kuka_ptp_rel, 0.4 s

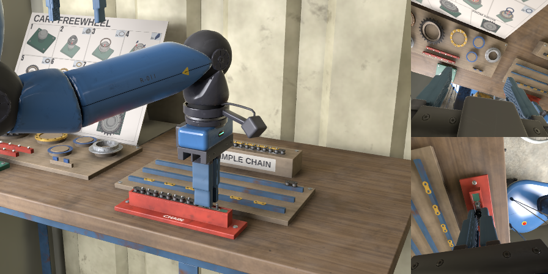R joints 38 -2 102 0 -100 -119, 352 -431 51, 0 0 -100, -99 17 0, 10. L joints -28 50 65 0 -115 28, 616 -67 294, 0 0 -100, 0 -100 0, 94. Torso joints 806. Base. Camera -433 -676 420, 91 29 -31, 30 -95 0

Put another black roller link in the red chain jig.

R: PTP_REL {A1 0.01, A2 0.04, A3 -0.74, A4 0.00, A5 0.67, A6 0.00}
R: GRIP(5.7)
L: PTP_REL {A1 -0.01, A2 0.03, A3 -0.07, A4 0.00, A5 0.03, A6 0.00}
